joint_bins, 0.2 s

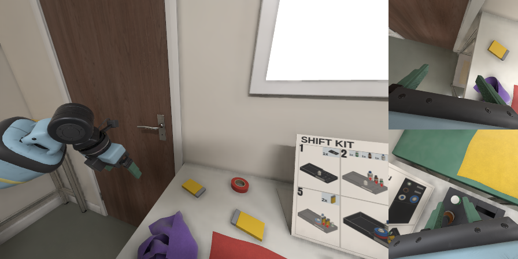R joints 140 90 -93 118 66 -95 78, 452 -549 107, 31 -39 -86, -80 -59 -2, 43. L joints 105 71 -44 122 80 -100 45, 493 370 150, 42 1 -91, 1 -100 0, 110. Torso joints 302. Base. Head 19 20. Camera 234 30 423, 89 31 -34, 33 -95 0

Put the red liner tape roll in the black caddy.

128 115 138 142 143 115 138 176 128 128 128 128 128 128 128 255 128 128 128 128 128 128
